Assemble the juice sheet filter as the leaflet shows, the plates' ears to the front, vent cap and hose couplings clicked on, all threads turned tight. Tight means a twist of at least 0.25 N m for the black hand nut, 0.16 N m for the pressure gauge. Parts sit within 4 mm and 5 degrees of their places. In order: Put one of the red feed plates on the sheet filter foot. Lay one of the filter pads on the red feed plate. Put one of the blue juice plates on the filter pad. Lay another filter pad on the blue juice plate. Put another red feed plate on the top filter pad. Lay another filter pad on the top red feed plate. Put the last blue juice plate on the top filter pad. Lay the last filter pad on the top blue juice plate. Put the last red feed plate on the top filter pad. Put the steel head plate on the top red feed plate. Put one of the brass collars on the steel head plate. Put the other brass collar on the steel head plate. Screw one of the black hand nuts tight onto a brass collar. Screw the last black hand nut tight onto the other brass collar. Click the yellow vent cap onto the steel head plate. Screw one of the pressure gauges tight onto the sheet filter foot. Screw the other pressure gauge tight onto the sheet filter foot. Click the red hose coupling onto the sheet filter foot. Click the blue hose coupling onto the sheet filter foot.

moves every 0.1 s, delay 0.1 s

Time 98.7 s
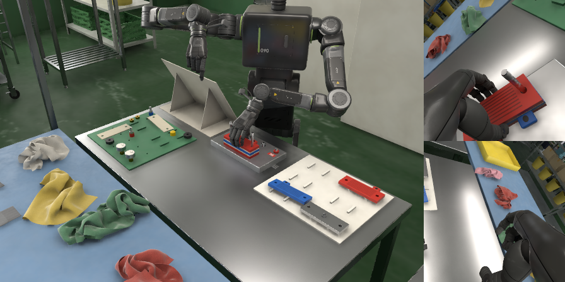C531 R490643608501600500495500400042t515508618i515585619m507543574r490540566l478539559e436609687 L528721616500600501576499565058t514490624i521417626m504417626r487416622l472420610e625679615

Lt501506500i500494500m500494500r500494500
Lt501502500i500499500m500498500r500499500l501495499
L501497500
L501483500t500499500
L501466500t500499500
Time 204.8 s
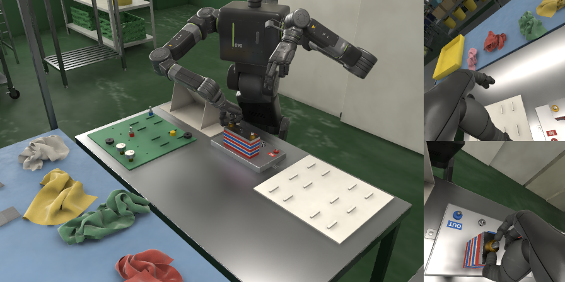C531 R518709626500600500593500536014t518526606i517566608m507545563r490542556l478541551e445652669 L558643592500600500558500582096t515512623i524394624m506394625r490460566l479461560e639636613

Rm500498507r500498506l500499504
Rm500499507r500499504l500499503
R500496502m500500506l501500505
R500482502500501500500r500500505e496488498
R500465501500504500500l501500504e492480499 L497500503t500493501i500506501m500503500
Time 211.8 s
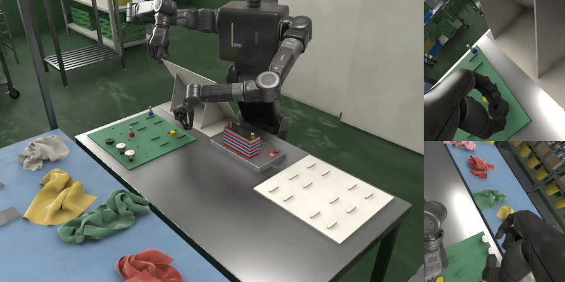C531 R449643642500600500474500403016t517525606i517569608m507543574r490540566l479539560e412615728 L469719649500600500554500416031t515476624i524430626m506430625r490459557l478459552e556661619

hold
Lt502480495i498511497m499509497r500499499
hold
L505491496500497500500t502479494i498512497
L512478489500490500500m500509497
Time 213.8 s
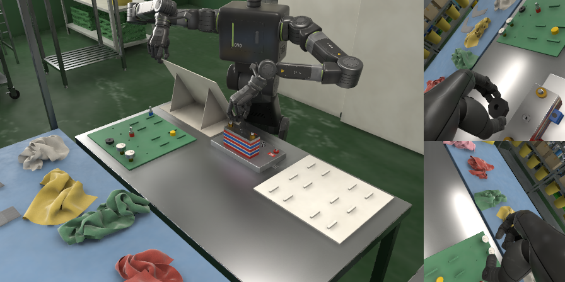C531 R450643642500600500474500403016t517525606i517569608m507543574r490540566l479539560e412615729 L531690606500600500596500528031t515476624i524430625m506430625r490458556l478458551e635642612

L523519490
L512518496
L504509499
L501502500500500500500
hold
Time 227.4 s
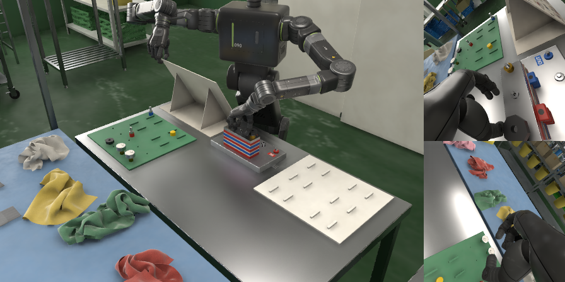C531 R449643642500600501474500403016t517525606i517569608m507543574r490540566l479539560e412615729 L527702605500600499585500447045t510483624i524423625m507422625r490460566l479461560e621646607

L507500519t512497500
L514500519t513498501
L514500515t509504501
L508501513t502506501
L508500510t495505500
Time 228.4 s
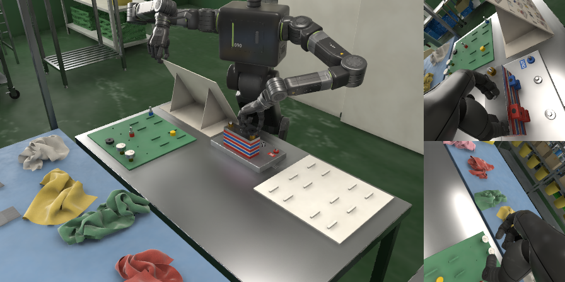C531 R450643642500600500474500403016t517525606i517569608m507543574r490540566l479539560e412615729 L540702607500600500585500447046t516484624i524423625m507422625r490460566l479461560e633643612

L497496478500492500500
L496497488500477500500
L500499497500465499500e519491508
L502500502500461499500
L501499502499461500500
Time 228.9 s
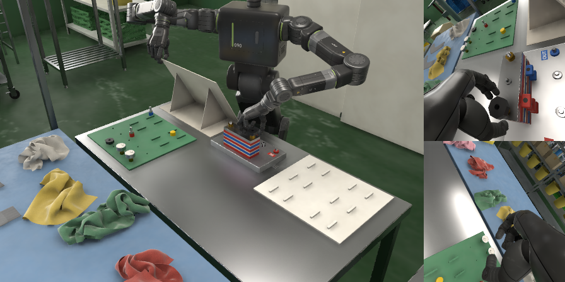C531 R450643642500600501474500403016t517525606i517569608m507543574r490540566l479539560e412615729 L539702602501600500599499486046t515484624i524423625m507422625r490460566l479461560e637641613

L500499502499461501500
L499498501500469501500
L499498500500484501500
hold
hold
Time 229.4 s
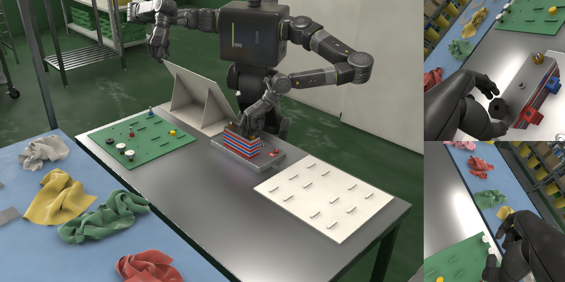C531 R450643642500600500474500403016t517525606i517569608m507543574r490540566l479539560e412615729 L539702603500600500596500528046t515484624i524423625m507422625r490460566l479461560e640642615

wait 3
Lt500494500i500506500m500505500
Lt500489500i500511500m500510500
Lt500488500i500512500m500511500
Lt500493500m500511500
Lt501486497i499507498m499505498r500500499l500500499
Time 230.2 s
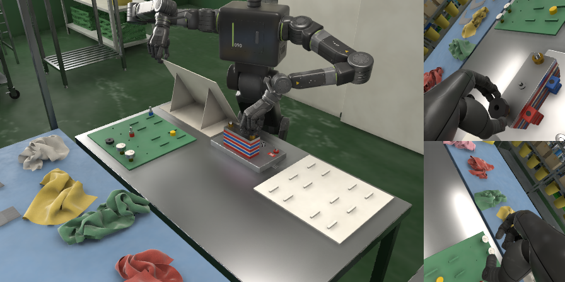C531 R450643642500600500474500403016t517525606i517569608m507543574r490540566l479539560e412615729 L539701603500600500596500528032t515478625i524431626m507431626r490460566l479461559e640642615

Lt502471490i498513496m499511495r500500497l500500497
Lt503466487i497515494m499513493l501500497
Lt502471490i498514496m500512495r500500497
L500499500500508500500r500500497l501499498e499492497
L500499500500523500500i498514496l500500498
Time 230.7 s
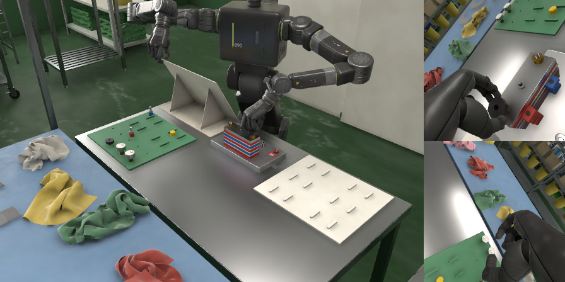C531 R450643642500600500474500403016t517525606i517569608m507543574r490540566l479539560e412615729 L539702603500600500597500524030t516475624i524431625m506430625r491460562l479460556e640641615

L500499500500534500500t502471489i497516495m499513495r500500497l500500498
L500499500500539500500t501467487i497518494m499515494r500500497l500500498
L500499501500542500500t500463484i498520493m500517493l500499498
L500499501500544500500t499462483i498522493r499499498l500499498
L500499501500549500500t498462483m500517493l500499498
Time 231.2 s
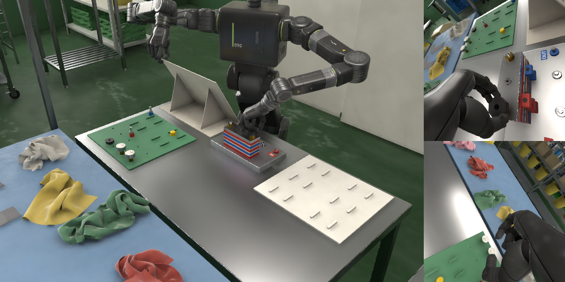C531 R450643642500600500474500403016t517525606i517569608m507543574r490540566l479539560e412615729 L539702602501600500591499458029t520474624i524430625m506431624r490460558l479459553e633640611

L500499502500554500500
L500499502500557501500t497463483r500499499l500499499e453504483
L500499502500555500500
L501498502500542500500t494463483r500499499
L501499502500494500500
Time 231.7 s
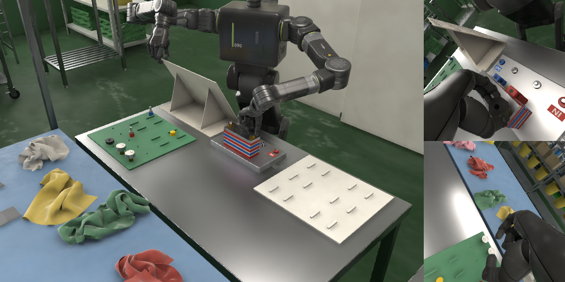C531 R449643642500600501474501403016t517525606i517569608m507543574r490540566l479539560e412615729 L539702602500600500525500403028t523474624i523430625m504433624r490459557l478458551e612643604

Lt491463483r500498499
hold
hold
hold
L499499500500506500500
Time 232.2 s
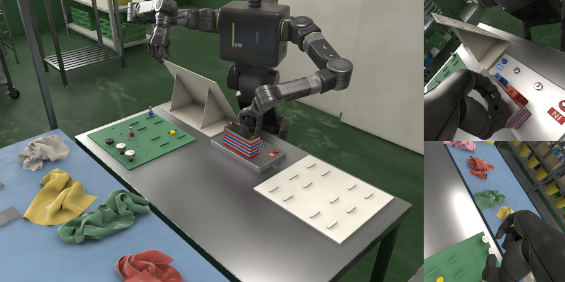C531 R450643642500600500474500403016t517525606i517569608m507543574r490540566l479539560e412615729 L539702603500600500543500410029t517475624i524432625m505431624r490457556l478458551e617643605

L499499501499511500500e489496496
L499499501499514500500t495462483i498520493m501517493
L500499501499514500500
L500499501500498500500
hold
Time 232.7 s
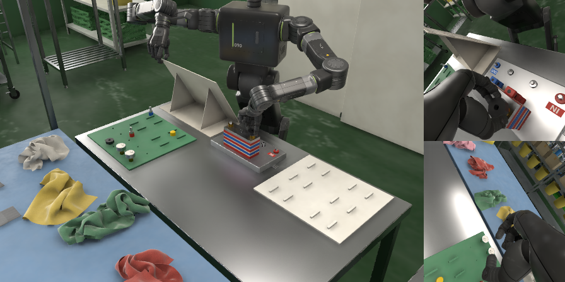C531 R449643642500600501474500403016t517525606i517569608m507543574r490540566l479539560e412615729 L539702602500600500531500405028t518475624i525432625m505431624r490457556l478458551e614643604

hold
L500499501
hold
Lt494462483
Rt501498504i500503506m499500505
Rt501488513i501515515m499505523
Rt500475517i504528516m498528543
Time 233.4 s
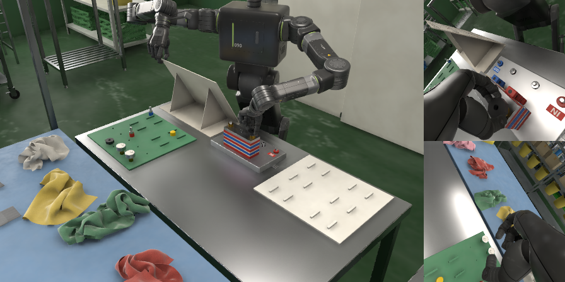C531 R450643642500600500474500403019t517524609i517572612m506543577r490540566l479539560e412615729 L539702602500600500535500406029t517475624i525432625m505431625r490457556l478458551e615643604

Rt498468512i506530509m499552543
Rt499477504i505517502m500554526
Rt498489499i504507499m503534507
Rt499496499m502516500
Rt499497499i501503499
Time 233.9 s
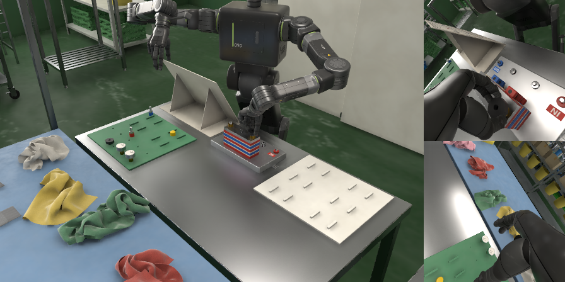C531 R450643642500600501474500403096t516490624i523603625m506602626r490540566l479539560e412615729 L539702602500600500535500406029t517475624i525432625m505431625r490457556l478458551e615643604

hold
R499500501t500502501i500498501m500497500 Lt497469488i497516495m500514494
R490509501t500508501i500492500m500491500 Lt497488497i499506499m501506499
R478520500500499500500t500512501i500488500m500488500 Lt500501500i500499500m500499500
R468530500500497500500t500513501i500489500m500488500 Lt500501500
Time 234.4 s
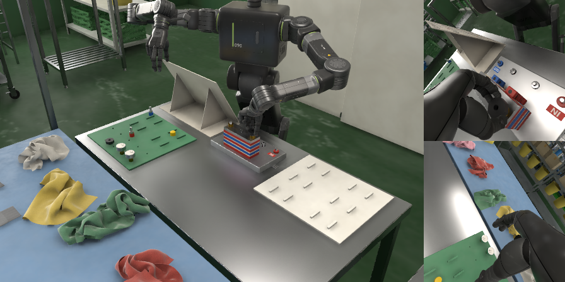C531 R446647642500600501475501403087t515494624i524595625m506597625r490540566l479539560e412617732 L539702603500600500534500406031t517477624i525431625m506430625r490457556l478458551e615643604

R462535499500494500500i500489500m500488500 Lt499501500i500498500m500498500
R461536499500492500500i500487500m500488500 Lt499501500i500498500m500498500
R461536499499491500500t499503498i500490500m500489500 Lt498505500i500495500m500495500r500501501l500500501
R461537499499491500500t499508499i500495500m500495500 Lt497508500i500493500m500493500r500502504l501502503
R462537499499491500500t500510500i500498500m500497500 Li499495500m501495500l501503504
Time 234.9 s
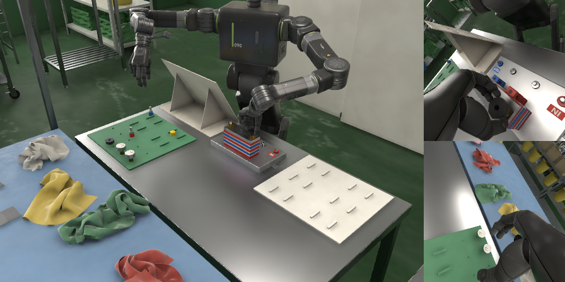C531 R425666641500600501488501401058t515507624i524580625m506580625r490540566l479539560e413624742 L539702603500600500534500406043t516482624i525425625m505425625r490458557l478459552e615643604

R462537499500491501500t500502500i500497500m500497500 Lt499502500m501498500r500501506l501503504
R462537499500491501500t500501500i500499500m500499500 L501498500500499500500r500501505l500501504
R463537499499491501500 L501486500500495500500t500498500r500501504
R463538499499491500500t500508499i500498499m500497499r500500499l500500499 L502473500500489500500r500500502l500499503
R464538499500491501500t500502500i500501500m500500499r500499500l501500500e498507484 L503467500500479500500r500500502l500500502
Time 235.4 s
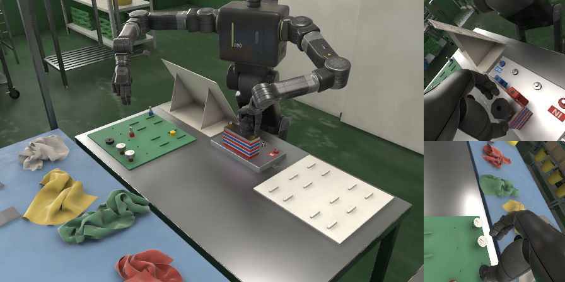C531 R405686640501600501505501400050t515513624i524577625m506578625r490540566l479539559e413628740 L539697602500600500541500409046t515484624i524423625m506422625r490460564l479461558e617641604

R464538499500491501500t500503500i500499500m500499500l501500500 L504468500500469500500
R465538498499491501500t500499500i500502500m500502500r500500501l500500501 L507469497500464501500e536483511
R466540499499491501500i500501500m500501501 L510471496500464501500e536482513
R470538499500493501500 L511472495500464500500e533483514
R474537500500495501500 L512472495500463500500e532484516
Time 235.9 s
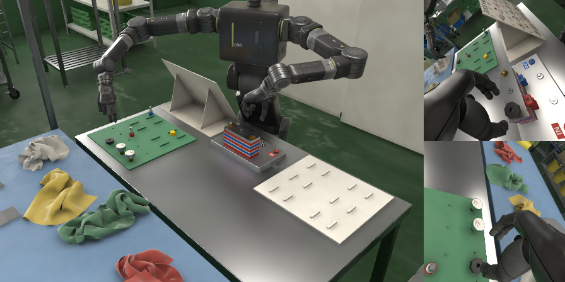C531 R387707639500600501520501402049t515514624i524579625m506579625r490540566l479539560e413636728 L542681601500600499585499447046t515484624i524423625m506422625r490460566l478461559e634632610

R482530500 L512471495500463500500
R489524501500499501500 L512472495500463501500
R495513500 L512472495501464501500
L512472494501463500500
L512472494500464500500
